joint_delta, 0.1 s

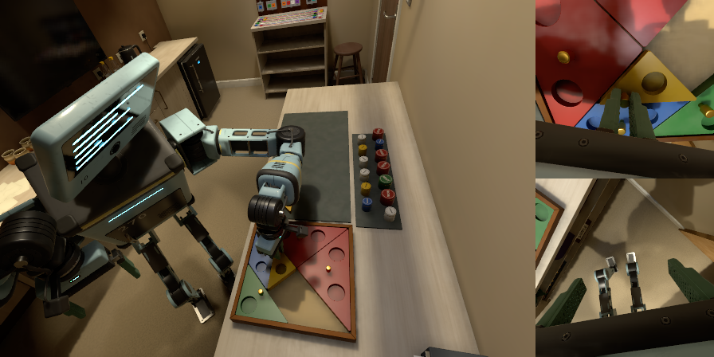R joints 154 35 -88 109 122 -99 78, 413 -128 274, 0 0 -100, 0 -100 0, 110. L joints 113 50 -76 110 86 -98 82, 494 243 63, 0 0 -100, 39 -92 0, 13. Torso joints 330. Base. Camera 850 71 767, -62 35 -70, 62 76 -17

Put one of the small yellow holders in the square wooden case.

L495506499506496505500487 B500500500
